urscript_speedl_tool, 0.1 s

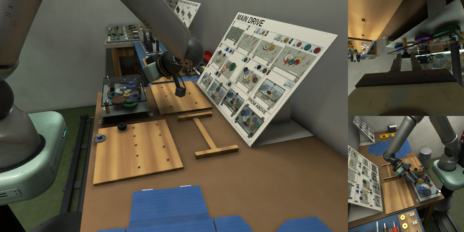R -116 274 674, -68 53 51, -59 1 -81, 25. Base. Camera 362, -1 53 85, 100 2 0

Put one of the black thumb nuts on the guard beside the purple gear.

speedl(in_tool([0.009, 0.001, 0.003, 0.00, 0.00, 0.00]), a=5)
rq_move(208)
set_base([0.000, 0.000, 0.00])
